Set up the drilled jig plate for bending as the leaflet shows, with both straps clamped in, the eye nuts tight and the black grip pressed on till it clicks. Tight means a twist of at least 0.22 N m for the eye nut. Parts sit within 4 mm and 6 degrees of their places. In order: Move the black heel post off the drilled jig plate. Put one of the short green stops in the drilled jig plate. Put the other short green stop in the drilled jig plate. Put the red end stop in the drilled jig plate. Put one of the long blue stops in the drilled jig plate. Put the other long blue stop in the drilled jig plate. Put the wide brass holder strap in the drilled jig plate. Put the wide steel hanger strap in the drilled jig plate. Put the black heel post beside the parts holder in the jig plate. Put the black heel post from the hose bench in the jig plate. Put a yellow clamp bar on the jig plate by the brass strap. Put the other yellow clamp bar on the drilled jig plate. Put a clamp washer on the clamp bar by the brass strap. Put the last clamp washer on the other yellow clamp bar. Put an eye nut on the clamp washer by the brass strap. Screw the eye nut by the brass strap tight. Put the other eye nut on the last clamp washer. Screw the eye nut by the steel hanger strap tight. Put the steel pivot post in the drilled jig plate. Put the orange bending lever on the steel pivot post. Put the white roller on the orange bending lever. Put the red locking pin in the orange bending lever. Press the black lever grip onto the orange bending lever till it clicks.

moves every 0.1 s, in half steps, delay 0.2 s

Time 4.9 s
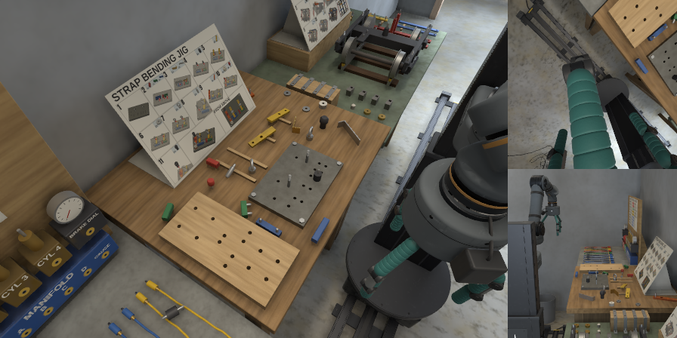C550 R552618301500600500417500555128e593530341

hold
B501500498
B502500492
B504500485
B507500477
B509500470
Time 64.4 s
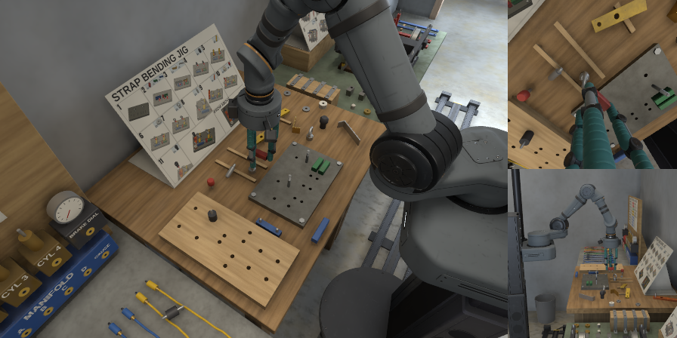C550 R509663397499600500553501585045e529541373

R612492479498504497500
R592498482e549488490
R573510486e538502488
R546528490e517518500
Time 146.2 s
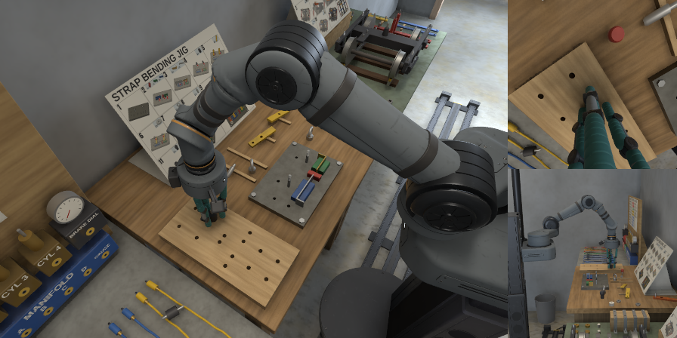C550 R470676361500600500540500592032e509561345

hold
hold
hold
hold
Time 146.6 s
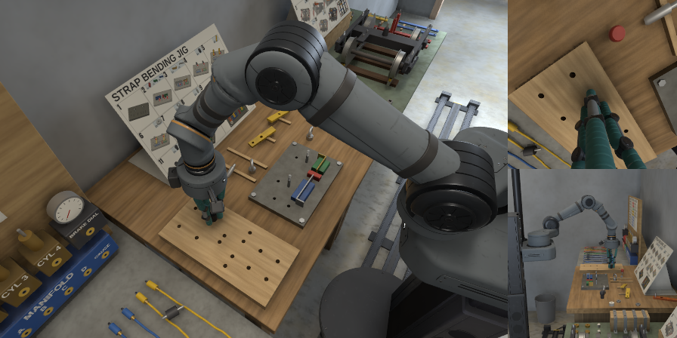C550 R469676361500600500540500592021e509561345

hold
R499480503
R502458503
R512450511
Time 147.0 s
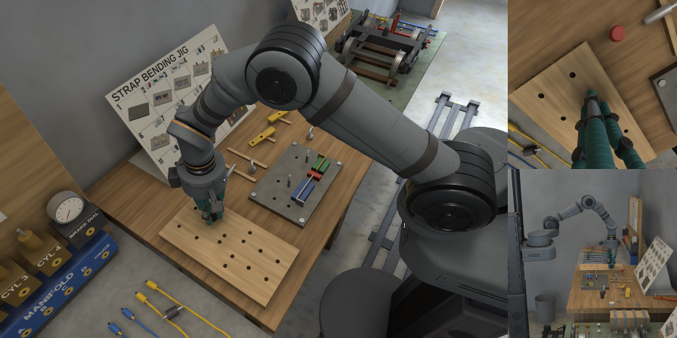C550 R469675361500600500540500592020e509560345

R526456523
R549472546
R572486565
R585490577
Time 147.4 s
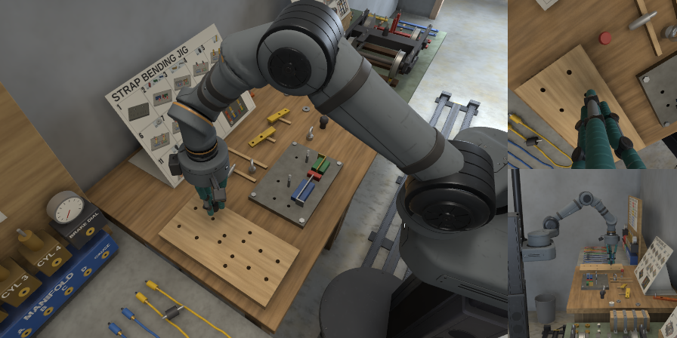C550 R475666366500600500540500592020e515552347

R590488581
R590488581e551482542
R590490581e547484547
R590490581e546484549
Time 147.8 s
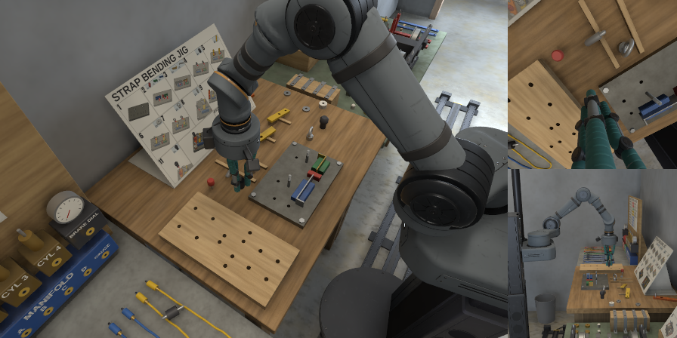C550 R495663384499600500540501592020e526547358

R590490584
R587490581
R583492574
R568500563
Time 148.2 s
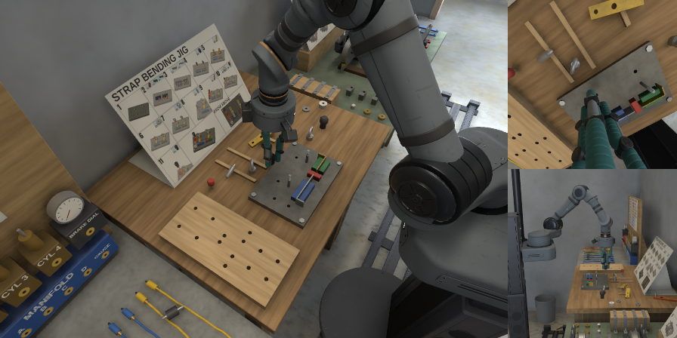C550 R512661400500600500540500592020e537544369

R553510548
R533528531
R516540516
R505544504
